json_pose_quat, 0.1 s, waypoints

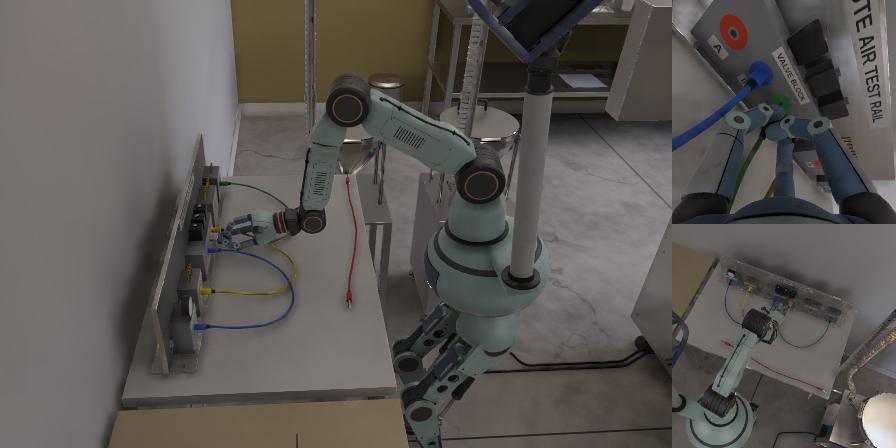R 628 -61 913, 97 0 -23, 12 -87 49, 3, tips 0 -8 146, -13 -6 125, -4 3 145. Base. Camera 437 1266 1856, -7 -82 -57, -100 7 2
{"arm": {"position": [0.628, -0.061, 0.913], "rotation": [0.159, 0.756, 0.204, 0.601], "gripper": 0.003, "thumb": [0.000, -0.008, 0.146], "index": [-0.013, -0.006, 0.125], "middle": [-0.004, 0.003, 0.145]}, "base": [0.000, 0.000, 0.000]}

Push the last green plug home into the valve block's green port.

{"arm": {"position": [0.630, -0.061, 0.904], "rotation": [0.160, 0.755, 0.201, 0.603], "gripper": 0.027, "thumb": [0.000, -0.023, 0.147], "index": [0.019, 0.011, 0.145], "middle": [-0.020, 0.012, 0.147]}}
